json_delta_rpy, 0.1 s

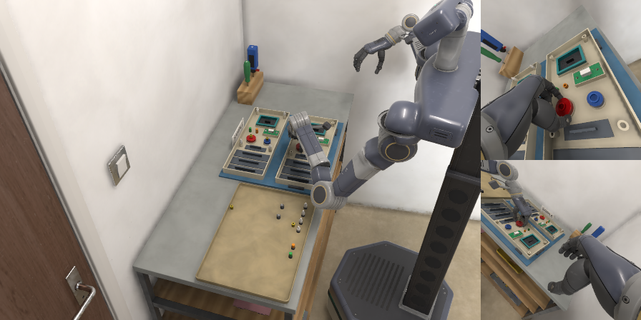R 353 -386 231, 11 22 -97, 84 50 21, 66, tips 14 6 125, 21 87 126, 4 87 125, -12 88 122, -28 89 109. L 484 -42 29, 1 -2 -100, -45 89 -2, 22, tips 16 -21 124, 15 -70 125, 6 -45 63, -10 -43 56, -22 -41 51. Base. Camera -84 1281 1228, 41 -63 -66, -86 -51 -5

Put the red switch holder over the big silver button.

{"left": {"thumb": {"thumb_x": 0.0, "thumb_y": 2.2, "thumb_z": 0.0}, "index": {"index_x": 0.0, "index_y": -3.1, "index_z": 0.0}}}
